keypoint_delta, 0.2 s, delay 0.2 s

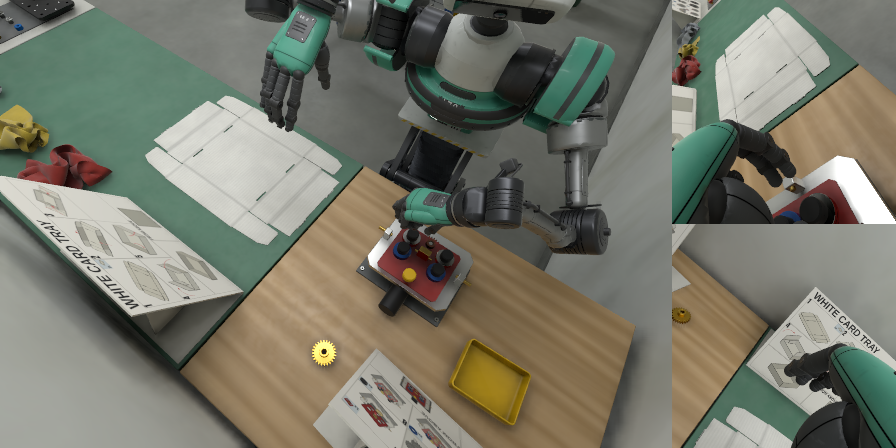R -39 407 464, 0 100 0, -54 0 -84, 96, tips 15 -12 123, 21 106 124, 4 106 125, -13 107 122, -28 104 102. L 188 615 348, 0 100 0, 80 0 -59, 38, tips 15 -21 124, 24 -73 126, 6 -73 125, -10 -40 66, -22 -39 59. Base. Camera 766, 2 87 49, 100 -3 0

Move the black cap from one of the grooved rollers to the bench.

R500500500 L500540499491500507508500494t500495500i500506500m500505500r500500500l500500500 B500500500
